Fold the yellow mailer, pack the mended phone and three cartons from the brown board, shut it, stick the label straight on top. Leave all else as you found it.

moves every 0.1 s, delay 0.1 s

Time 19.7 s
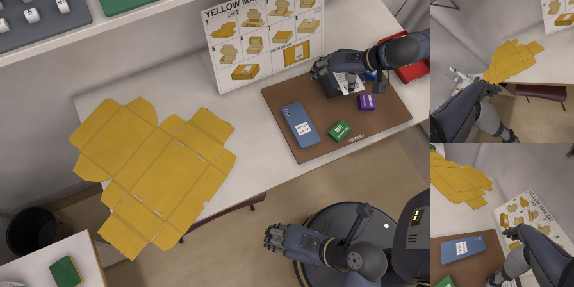C570 R583721379500600500408500540096t515488623i521606624m504606625r487607622l472604602e665713407 L548721268500600500592500460096t515512623i521394624m504394625r487393622l472396602e559700183

hold
R500498500 L500498500
R500493500e500493500 L500493500e500493500
R500486500e500486500 L500486500e500486500
R501480500e500481500 L501481500e500481500
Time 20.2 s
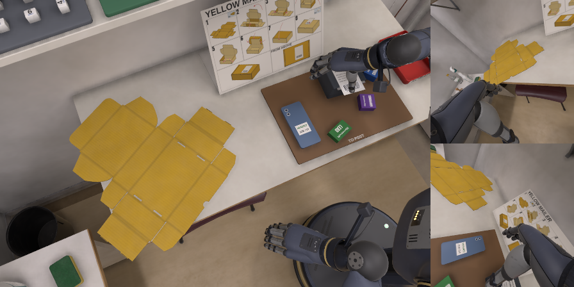C570 R583718379500600500408500540096t515488623i521606624m504606625r487607622l472604602e664712407 L547719269500600500592500460096t515512623i521394624m504394625r487393622l472396602e559698183

R501476500e499479500 L501476499e500479501
R500475500e498477500 L500474500e500477501
R500476499e499477500 L500476500e500477500
R500478499e500478500 L500479500e500478500
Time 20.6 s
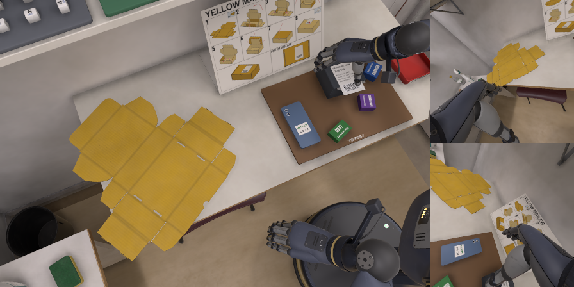C570 R583708379500600500408500540096t515488623i521606624m504606625r487607622l472604602e664703407 L548708268500600500592500460096t515512623i521394624m504394625r487393622l472396602e559689183

R500478500e500478500 L500479500e500479500
R500479500e500479500 L500479500e500479500
R500480500e500480500 L500479500e500479500
R500480500e500480500 L500479500e500479500
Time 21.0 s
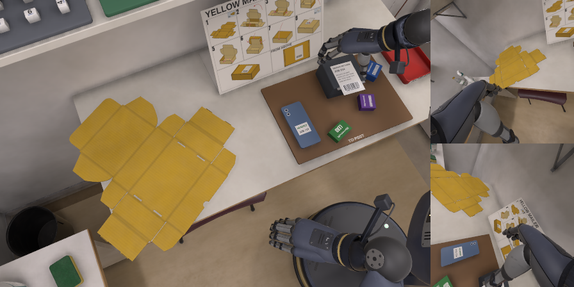C570 R583698379500600500408500540096t515488623i521606624m504606625r487607622l472604602e664693407 L548699268500600500592500460096t515512623i521394624m504394625r487393622l472396602e559679183

R500479500e500479500 L500479500e500480500
R500480500e500480500 L500481500e500481500
R500482500e500481500 L500482499e500481499
R500482500e501481500 L500482499e500480499
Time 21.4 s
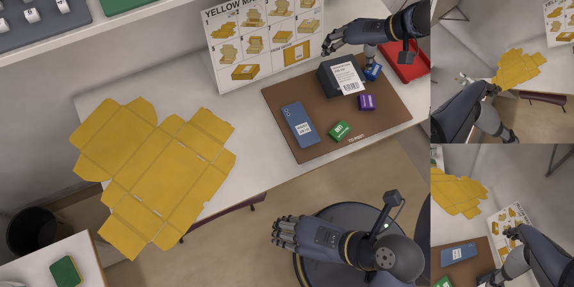C570 R583690379500600500408500540096t515488623i521606624m504606625r487607622l472604602e664684407 L548690268500600500592500460096t515512623i521394624m504394625r487393622l472396602e559671183

R500485500e503481501 L500485500e500481498
R500492500e501488500 L500492500
hold
hold
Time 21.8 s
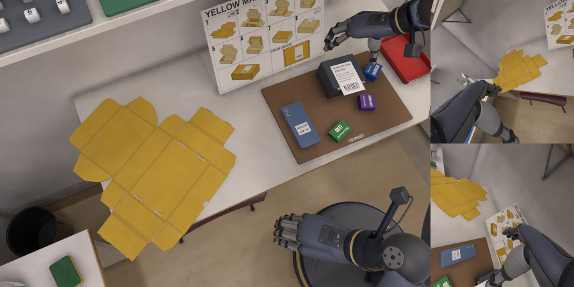C570 R583685379500600500408500540096t515488623i521606624m504606625r487607622l472604602e665677407 L548685268500600500592500460096t515512623i521394624m504394625r487393622l472396602e559663183

R500499500
hold
L501499500
B500500502
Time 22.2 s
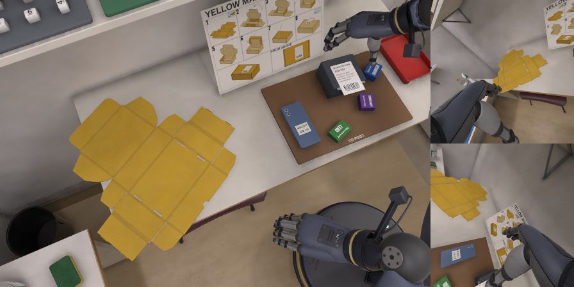C570 R583685379500600500408500540096t515488623i521606624m504606625r487607622l472604602e664677407 L547685268500600500592500460096t515512623i521394624m504394625r487393622l472396602e559663183

B500500510
B500500521
B500500534
R499499498 B500500544
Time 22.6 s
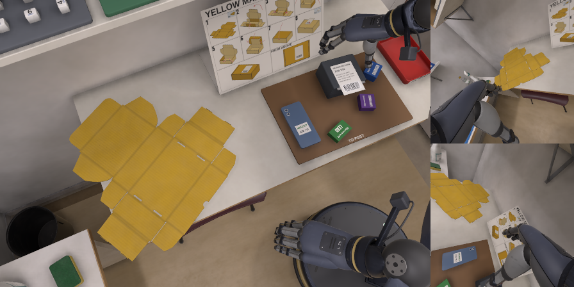C570 R579685376500600500407500536096t515488623i521606624m504606625r487607622l472604602e660677407 L548685264500600500593500464096t515512623i521394624m504394625r487393622l472396602e561663180

L500500497 B500500554
R499499498 B500500561
B500500568
B500500573
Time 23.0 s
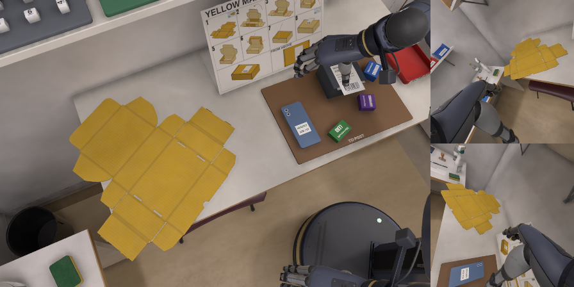C570 R561685359500600500402500519096t515488623i521606624m504606625r487607622l472604602e638677404 L550685243500600500598500481096t515512623i521394624m504394625r487393622l472396602e577663164

B500500576
R500500499 B500500577
B500500576
B500500573
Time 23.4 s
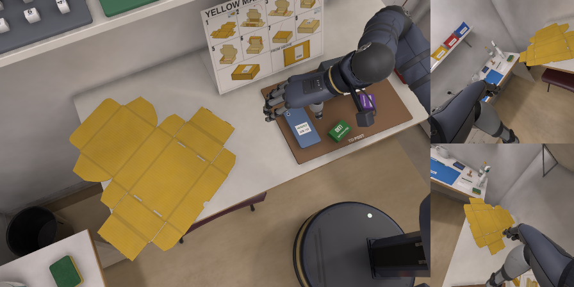C570 R542685332500600500400500496096t515488623i521606624m504606625r487607622l472604602e607677394 L559685217500600500600500504096t515512623i521394624m504394625r487393622l472396602e603663146

B500500569
B500500563
B500500556
B500500546
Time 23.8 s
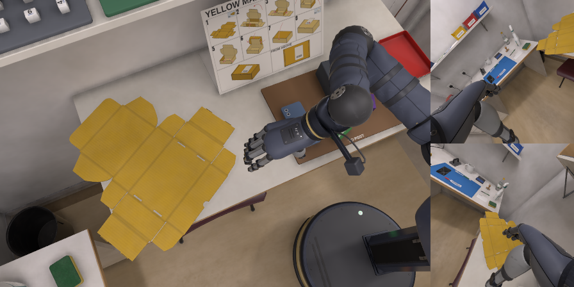C570 R532685305500600500403500476096t515488623i521606624m504606625r487607622l472604602e582677379 L571685196500600500597500524096t515512623i521394624m504394625r487393622l472396602e630663136

R500500502 B500500536
B500500525
R500500502 L499499502 B500500513
R501500502 B502500503
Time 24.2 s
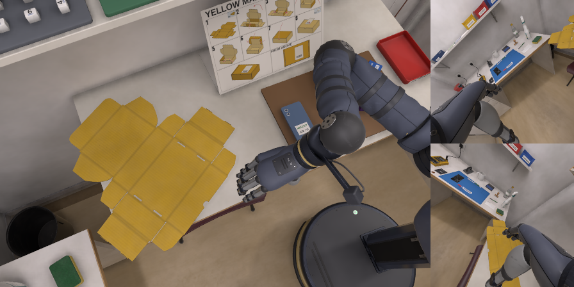C570 R529685292500600500406500466096t515488623i521606624m504606625r487607622l472604602e569677369 L579685187500600500594500534096t515512623i521394624m504394625r487393622l472396602e645663132

B507500499
R499500501 B515500499
B523500500
B531500500
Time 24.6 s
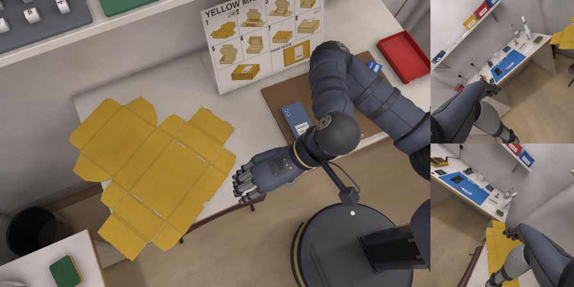C570 R525684291500600500406500466096t515488623i521606624m504606625r487607622l472604602e566677367 L575685186500600500594500534096t515512623i521394624m504394625r487393622l472396602e642663131

B538500500
B544500500
B550500500
B556500500
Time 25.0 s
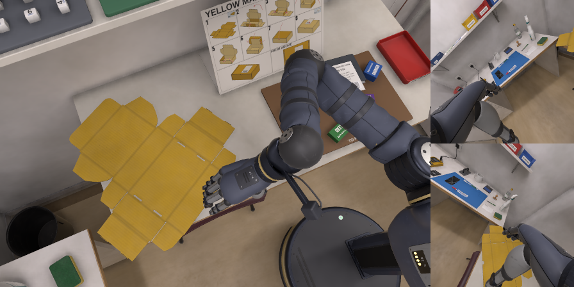C570 R508684285500600500406500466096t515488623i521606624m504606625r487607622l472604602e551677362 L558685180500600500594500534096t515512623i521394624m504394625r487393622l472396602e627663126

B560500500
B564500500
B567500499
B569500499
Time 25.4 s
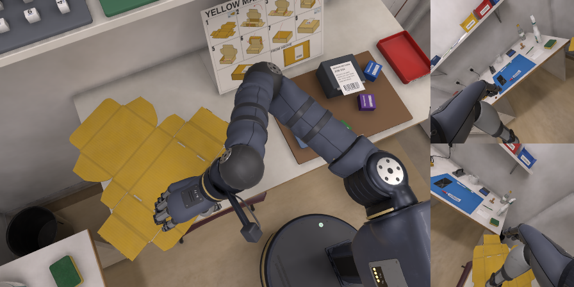C570 R483684275500600500406500466096t515488623i521606624m504606625r487607622l472604602e526677353 L532685170500600500594500534096t515512623i521394624m504394625r487393622l472396602e603663117

B570500500
B570500500
B570500500
B568500500
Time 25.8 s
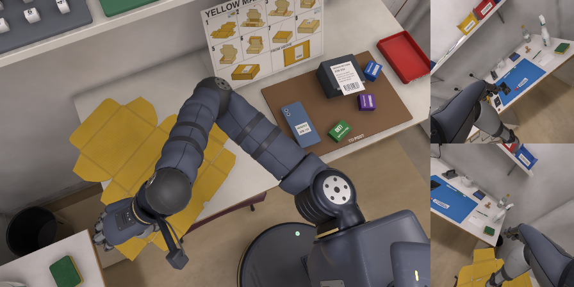C570 R454685265500600500406500466096t515488623i521606624m504606625r487607622l472604602e497677343 L503685160500600500594500534096t515512623i521394624m504394625r487393622l472396602e574663107

B566500500
B562500500
B558500500
B553500500
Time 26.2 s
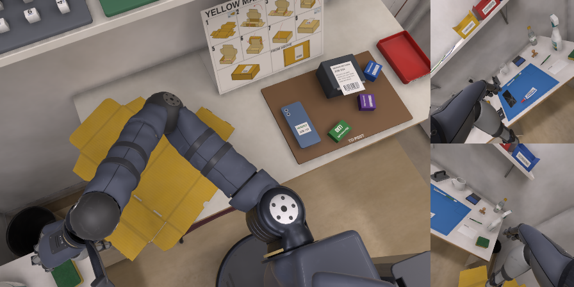C570 R426685256500600500406500466096t515488623i521606624m504606625r487607622l472604602e470677333 L476685151500600500594500534096t515512623i521394624m504394625r487393622l472396602e546663097

B547500500
B541500500
B534500500
B527500500
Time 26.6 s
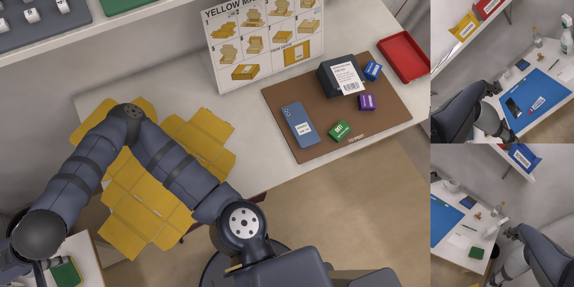C570 R408685249500600500406500466096t515488623i521606624m504606625r487607622l472604602e450677326 L457685144500600500594500534096t515512623i521394624m504394625r487393622l472396602e526663090

B519500500
B511500500
B504500499
B500500495
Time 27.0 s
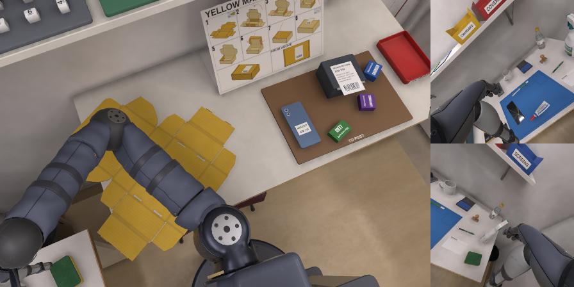C570 R401685246500600500406500466096t515488623i521606624m504606625r487607622l472604602e441677323 L450685141500600500594499534096t515512623i521394624m504394625r487393622l472396602e518663087

B499500488
B500500480
B500500472
R499501501 L498501501 B500500465
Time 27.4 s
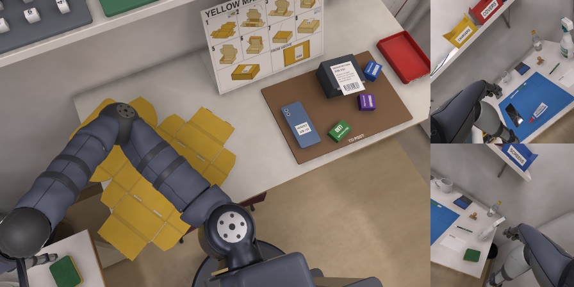C570 R403684252500600500404500470096t515488623i521606624m504606625r487607622l472604602e445677326 L448685145500600500595500530096t515512623i521394624m504394625r487393622l472396602e513663087

B500500459
R501499502 B500500453
L501499501 B500500447
B500500441
